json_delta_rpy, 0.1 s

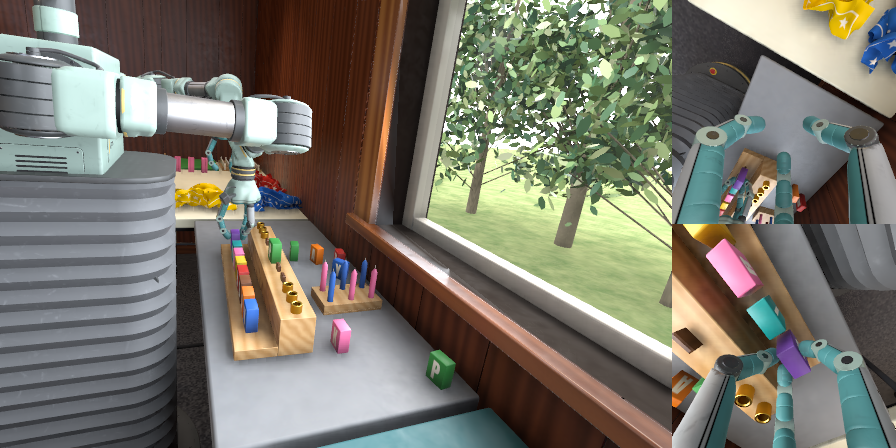R 371 100 78, -2 1 -100, -43 90 2, 21, tips 0 -13 146, 25 13 148, -11 8 147. L 365 398 203, 0 0 -100, 54 84 0, 49, tips 0 33 146, 28 -17 147, -28 -17 147. Base. Camera 230 -884 427, 37 88 -29, 93 -36 11

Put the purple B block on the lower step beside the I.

{"right": {"position": {"x": 0.3, "y": -0.2, "z": -3.3}, "grip": 0.04}}
